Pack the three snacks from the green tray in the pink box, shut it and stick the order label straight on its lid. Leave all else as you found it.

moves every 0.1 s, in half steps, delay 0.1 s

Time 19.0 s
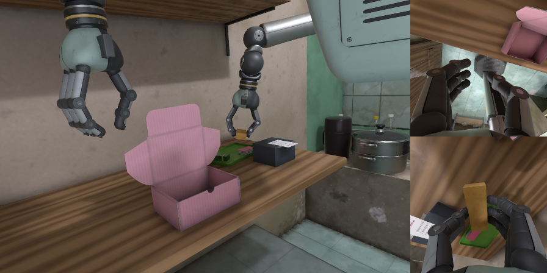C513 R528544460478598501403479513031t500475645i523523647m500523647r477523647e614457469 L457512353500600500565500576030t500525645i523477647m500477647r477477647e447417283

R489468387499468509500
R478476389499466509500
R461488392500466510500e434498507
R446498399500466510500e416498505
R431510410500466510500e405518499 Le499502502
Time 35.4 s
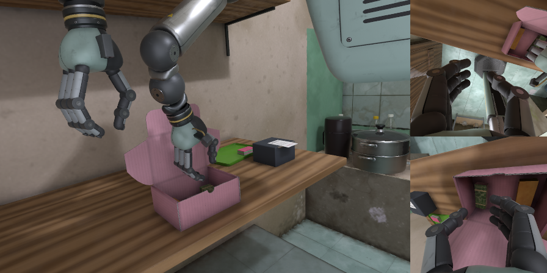C513 R494551405525591533424540448041t500470645i523529647m500529646r477528647e522440416 L457512353500600501565499576030t500525645i523477647m500477647r477477647e447417283

R504498501
hold
R506498502t500498500i500501500m500501500r500502500
R514496512498494499500t500495500i500505500m500505500r500505500
R527490528496486499500t500492500i500508500m500508500r500508500
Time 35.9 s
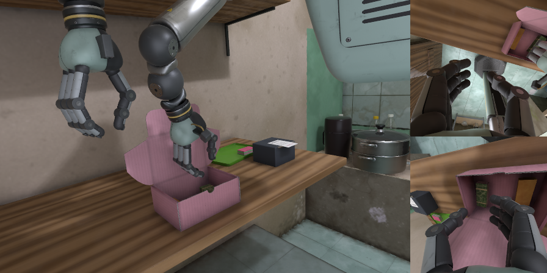C513 R494550405525591533424540449042t500469645i523529647m500529646r477529647e522439416 L457512353500600501565499576030t500525645i523477647m500477647r477477647e447417283

R546484552493476500500
R564480572488466499500e558454577
R575476584487462498500t500498500
R578474587487460498500
R578474587486458500500
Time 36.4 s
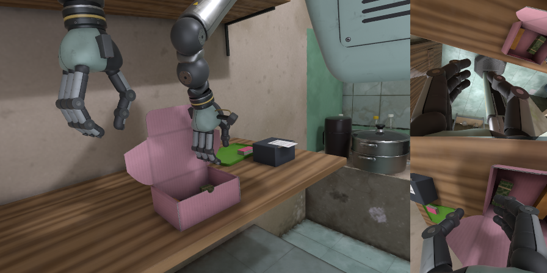C513 R507546421518593531440536428056t500462645i523536647m500536646r477536647e535429433 L457512353500600501565499576030t500525645i523477647m500477647r477477647e447417283

R576474590486456500500e623478593
R572480592487456498500e634502591
R567486596487456498500e644526587
R561494604485454497500e652538575
R552504610485454497500e643548557
